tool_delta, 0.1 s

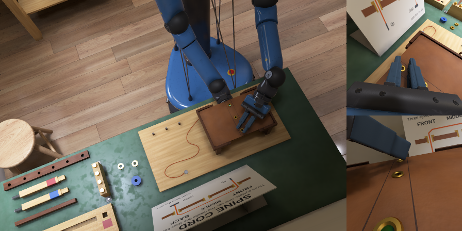R 133 1300 447, 36 -2 -93, -93 0 -36, 3. L 137 1239 439, -51 57 -64, -78 0 63, 17. Base. Camera 1375, -10 92 37, 99 10 0

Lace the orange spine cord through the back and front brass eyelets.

R505500500500503501501 L500500500 B500500500
